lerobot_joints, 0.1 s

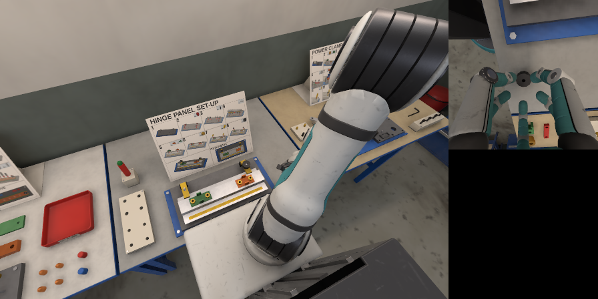R joints 56 16 142 0 22 4, 240 -269 67, 0 0 -100, 50 -87 0, 50, tips 0 -33 147, 31 -10 146, 19 27 146, -20 27 147, -31 -11 147. Torso joints 733. Base. Head -23 55. Camera 6 157 818, 52 -23 -82, -40 -92 0
{"j1.pos": 56.2, "j2.pos": 16.0, "j3.pos": 141.8, "j4.pos": -0.3, "j5.pos": 22.2, "j6.pos": 4.2, "grip.pos": 32, "thumb_x.pos": 0.0, "thumb_y.pos": -33.1, "thumb_z.pos": 146.5, "index_x.pos": 31.4, "index_y.pos": -10.1, "index_z.pos": 146.4, "middle_x.pos": 19.4, "middle_y.pos": 26.8, "middle_z.pos": 146.2, "ring_x.pos": -19.5, "ring_y.pos": 26.6, "ring_z.pos": 146.6, "little_x.pos": -30.9, "little_y.pos": -10.6, "little_z.pos": 146.5, "t1.pos": 733.1, "forward.pos": 0.0, "left.pos": 0.0, "turn_left.pos": 0.0, "pan.pos": -23.4, "tilt.pos": 55.4}

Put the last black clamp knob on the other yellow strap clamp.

{"j1.pos": 56.2, "j2.pos": 16.7, "j3.pos": 141.7, "j4.pos": -0.2, "j5.pos": 21.7, "j6.pos": 4.2, "grip.pos": 32, "thumb_x.pos": 0.0, "thumb_y.pos": -32.3, "thumb_z.pos": 146.2, "index_x.pos": 31.8, "index_y.pos": -9.3, "index_z.pos": 146.3, "middle_x.pos": 19.0, "middle_y.pos": 26.9, "middle_z.pos": 146.1, "ring_x.pos": -19.4, "ring_y.pos": 26.5, "ring_z.pos": 146.6, "little_x.pos": -31.0, "little_y.pos": -10.8, "little_z.pos": 146.5, "t1.pos": 733.1, "forward.pos": 0.0, "left.pos": 0.1, "turn_left.pos": 0.0, "pan.pos": -23.4, "tilt.pos": 55.4}
